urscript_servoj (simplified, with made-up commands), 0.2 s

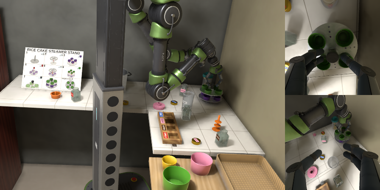R joints -6 -5 138 66 -108 69, 431 -20 1246, 53 55 -64, 72 -70 0, 54, tips 0 -36 145, 12 35 147, -12 35 146. L joints -7 30 66 18 -61 151, 702 113 1027, -1 0 -100, 84 -54 -1, 43, tips 0 30 146, 12 -30 146, -12 -30 147. Torso joints 817. Base. Camera -481 -1343 1708, 36 84 -41, 93 -37 8
right: servoj([-0.1027, -0.0843, 2.4156, 1.1559, -1.8859, 1.1962])
right: rq_move(146)
right: set_thumb([0.000, -0.036, 0.145])
right: set_index([0.012, 0.035, 0.147])
right: set_middle([-0.012, 0.035, 0.146])
left: servoj([-0.1245, 0.5284, 1.1484, 0.3184, -1.0582, 2.6326])
left: rq_move(168)
left: set_thumb([0.000, 0.030, 0.146])
left: set_index([0.012, -0.030, 0.146])
left: set_middle([-0.012, -0.030, 0.147])
set_torso([0.817])
set_base([0.000, 0.000, 0.0000])

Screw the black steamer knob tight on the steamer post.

right: rq_move(145)
left: servoj([-0.1442, 0.5127, 1.1742, 0.2031, -1.0153, 2.8233])
set_base([0.000, 0.000, -0.0001])
